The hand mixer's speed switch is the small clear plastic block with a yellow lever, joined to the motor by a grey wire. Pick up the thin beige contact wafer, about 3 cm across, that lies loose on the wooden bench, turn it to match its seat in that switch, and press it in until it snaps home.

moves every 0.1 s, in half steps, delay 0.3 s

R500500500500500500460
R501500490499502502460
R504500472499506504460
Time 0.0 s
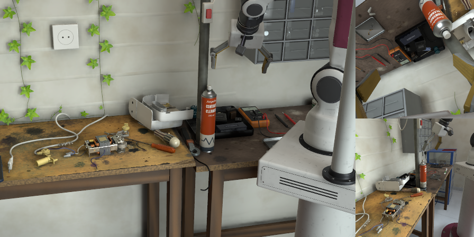C524 R548648683495587549400493503144

R506500439495514509500
R503502403493524517460
R486506374489534524460
R465510362487542528460
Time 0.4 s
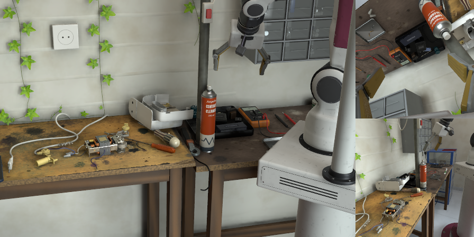C524 R548648681495587549400492505117

R437518365485546529460
R405528381484548531500
R377538404482548532460
R360546432483544535469
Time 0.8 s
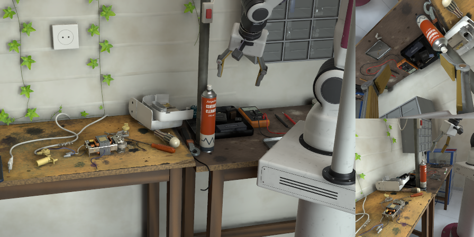C524 R546648664493588546404481521101

R347552459483540536500
R342556483482534538500
R340560503480532538500
R339562520479528535500
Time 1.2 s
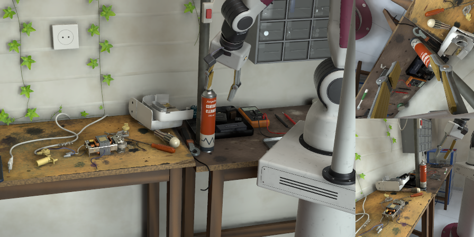C524 R529653650489590542416469545062

R341566533474528530500
R342570544472528523500
R348572552468528515500
R359574557469528507500
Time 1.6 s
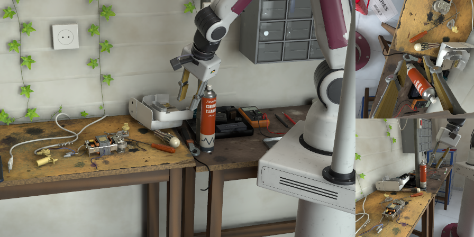C524 R506662650480591536431461561037

R370576561466526500500
R384580565467526492500
R396584566466528488500
R412590567467530484500
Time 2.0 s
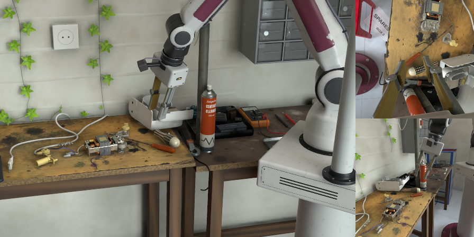C524 R484672657478594525444467576037

R431594569469532480500
R452590561474528477500
R475574549479522479500
R491552531488516486500
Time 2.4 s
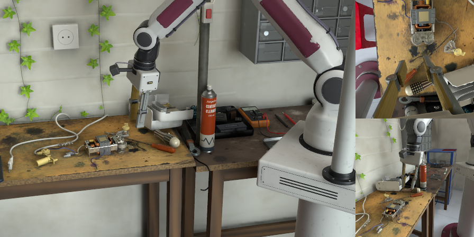C524 R470683666487598513453483587037

hold
hold
hold
R499500502500500500500
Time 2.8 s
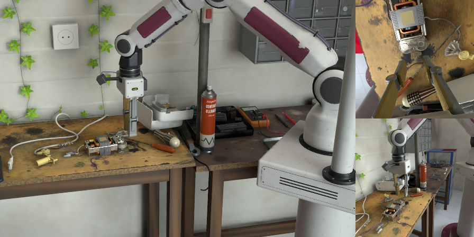C524 R464696674500600501464499593037

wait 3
R498508501
R498516501500498500500
R498528501
R499536502
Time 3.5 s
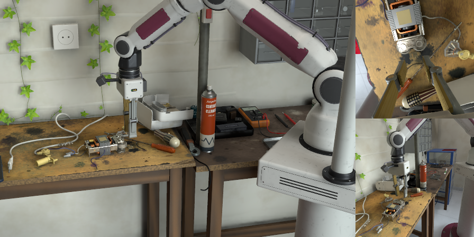C524 R464696675500600500466500594037

R499544502
R499548502
R500542500
R500534500
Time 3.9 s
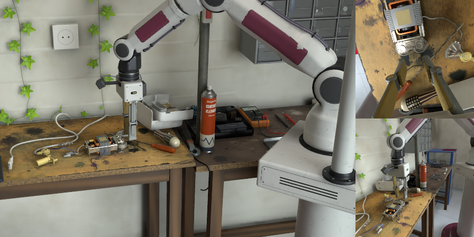C524 R464699675500600500465500594037

R500524500
R500518500
hold
hold
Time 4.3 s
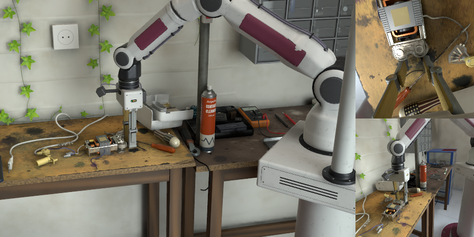C524 R464706675500600500465500594037

hold
R500502500500500500490
R500502500500500500490
R500502500500500500490
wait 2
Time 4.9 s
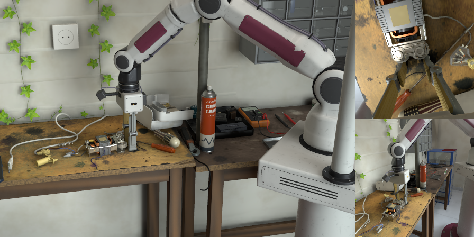C524 R464708675500600500465500594037

R500502500500500500495
hold
hold
hold
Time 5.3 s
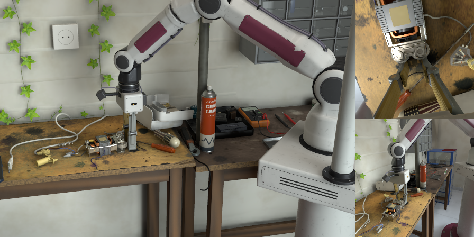C524 R464708675500600500465500594028

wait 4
R500496500
R500486500
R500470500
R499450502500498500500
R498428508500488500500
R497428510500484500500
R497446510
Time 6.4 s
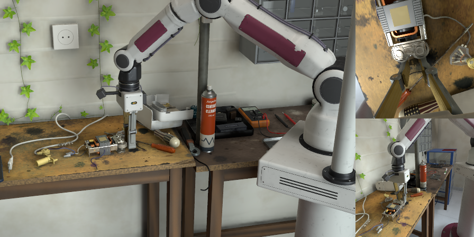C524 R464706675500600500465500594023

R499472504500492500500
R499490502
hold
hold
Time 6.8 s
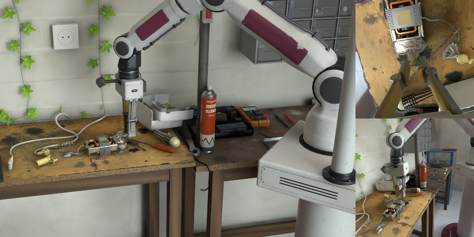C524 R464697676500600500459500591023

R501508498500500500512
R502516494
R502532494
R502542494
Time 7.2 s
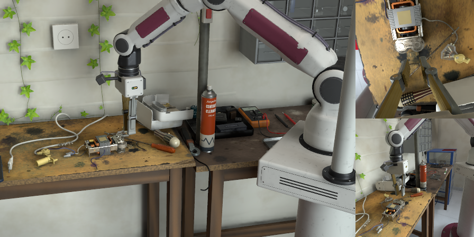C524 R464695676500600500458500591023

R501552496
R501556498
R500548500
R500536500
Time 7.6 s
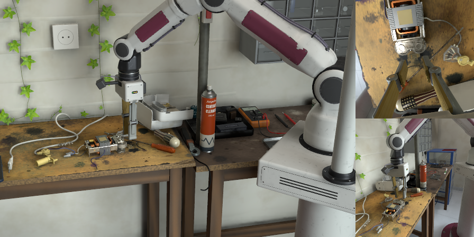C524 R464700675500600500458500591035

R500524500
R500516500
hold
R500506500
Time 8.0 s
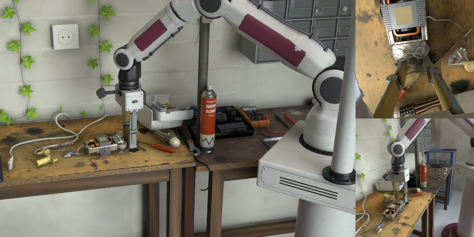C524 R464707675500600500458500591035

hold
hold
R500504500500500500490
hold
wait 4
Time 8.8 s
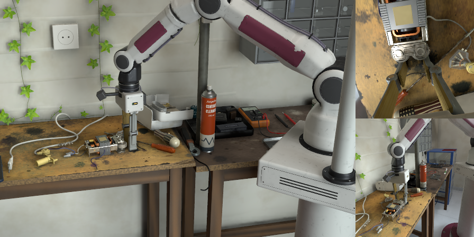C524 R464708675500600500458500591035

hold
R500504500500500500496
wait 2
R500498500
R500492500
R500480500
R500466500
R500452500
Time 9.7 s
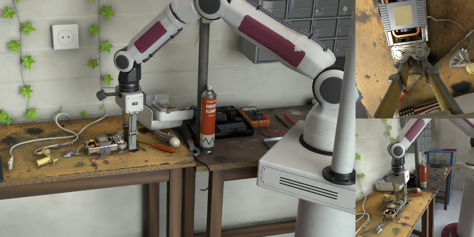C524 R464708675500600500458500591028

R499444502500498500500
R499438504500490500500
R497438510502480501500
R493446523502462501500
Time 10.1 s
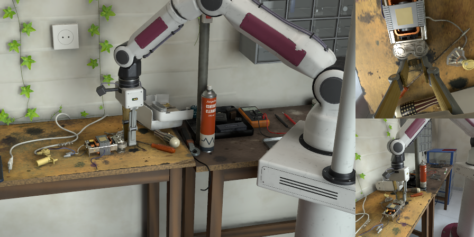C524 R464703675500600500458500591028

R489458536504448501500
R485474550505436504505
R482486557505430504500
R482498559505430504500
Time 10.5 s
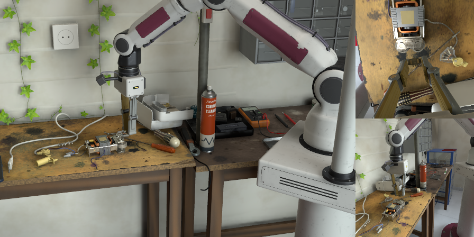C524 R463694677499600501448499585029

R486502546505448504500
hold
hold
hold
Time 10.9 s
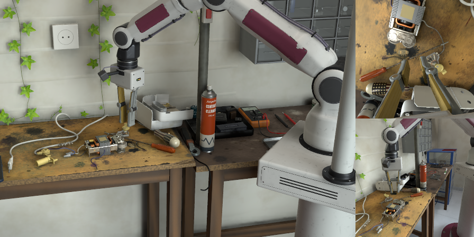C524 R461692685497600502422496563024

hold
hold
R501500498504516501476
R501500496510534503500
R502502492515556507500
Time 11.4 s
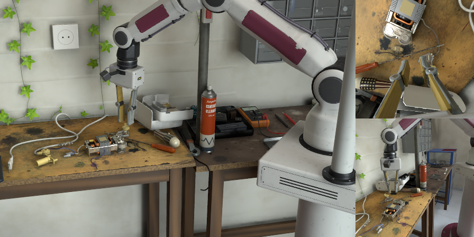C524 R460692687496600503417495555024

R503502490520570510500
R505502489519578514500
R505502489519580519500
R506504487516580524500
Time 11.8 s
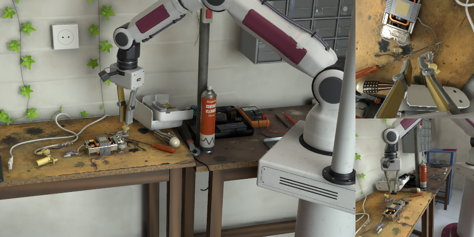C524 R460692687495600507424492565003

R504504487513580527500
R504504487510580530500
R504506487505578531500
R504506487503576532500
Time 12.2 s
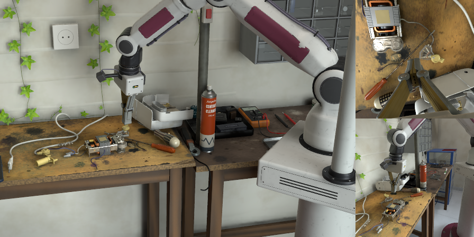C524 R461693686493598519457479588000

R504506489500574535500
R504508487497572537500
R504508487495570538500
R504508487490570539500
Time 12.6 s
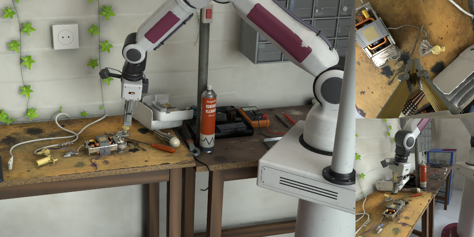C524 R461694684487595527498472596000

R504510487486570540500
R504510489482566538500
R504510489481560534500
R502508492483548528500
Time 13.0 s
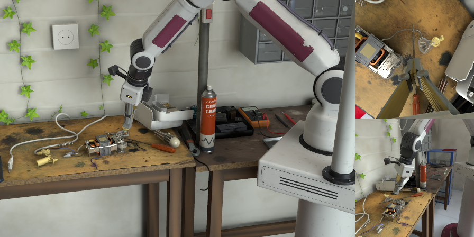C524 R462695682481593532533476591000

R502506494488534519500
R501504496492520512500
hold
hold
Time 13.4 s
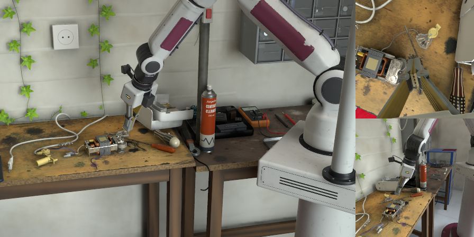C524 R463696680473591531567494574000

R500500500
hold
hold
hold
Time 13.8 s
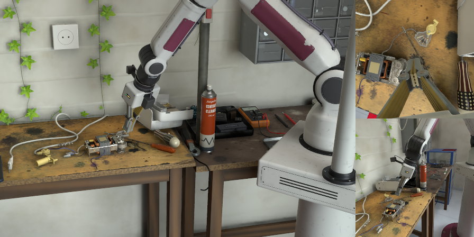C524 R463697680471591531573500568000

R500502500
R499508502500502500500
R499514502
R499524502
R499532502500502500500
R500538500
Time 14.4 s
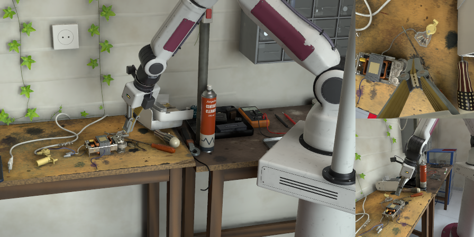C524 R463697680471591531573500568000

R500542500
R500538500
R500532500
R500526500
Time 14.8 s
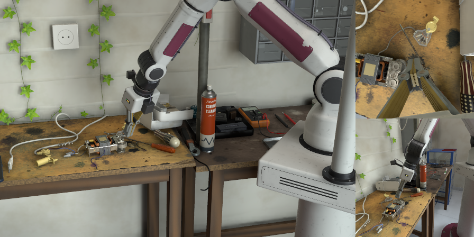C524 R463701680472591531574500567000

R500518500
R501512496
R504506493
R505506489
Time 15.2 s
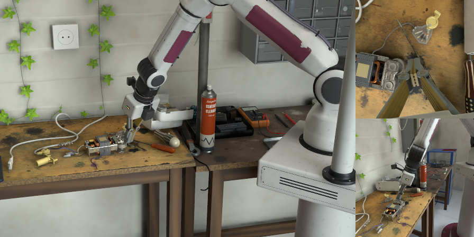C524 R463707680472591531574500567000

R509506484
R515506479497500495500
R516504474492500491500
R520506470489498488500
